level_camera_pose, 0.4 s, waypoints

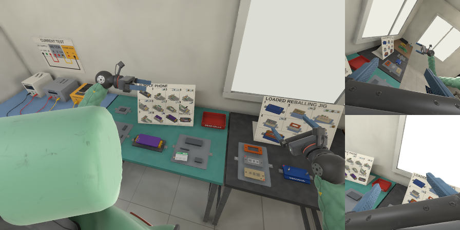R 446 504 479, -4 11 99, 91 -42 8, 110. L -147 450 722, 99 13 -11, -6 -33 -94, 110. Base. Camera 916, -3 67 74, 100 4 0
R611626370496511599591458508110 L463613431599513489494467406110 B500500500

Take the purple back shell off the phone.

R583642391487522597588458522110 L463613431599512489494467406110
